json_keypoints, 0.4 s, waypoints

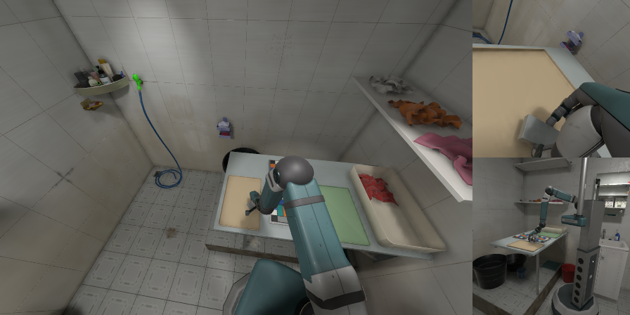R 432 343 894, 1 2 -100, 76 65 2, 19, tips 16 22 124, 15 69 125, 6 43 68. Base. Camera 8 213 1790, 58 34 -74, 50 -86 0
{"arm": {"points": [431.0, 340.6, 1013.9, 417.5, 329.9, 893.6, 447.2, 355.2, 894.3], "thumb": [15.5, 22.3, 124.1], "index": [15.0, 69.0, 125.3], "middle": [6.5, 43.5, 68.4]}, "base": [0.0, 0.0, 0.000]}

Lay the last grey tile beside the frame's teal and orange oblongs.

{"arm": {"points": [476.7, 295.9, 1043.8, 460.9, 289.2, 924.4, 481.4, 302.2, 923.5], "thumb": [14.5, 25.3, 124.1], "index": [15.5, 65.5, 124.5], "middle": [6.4, 43.6, 68.4]}, "base": [0.0, 0.0, 0.001]}
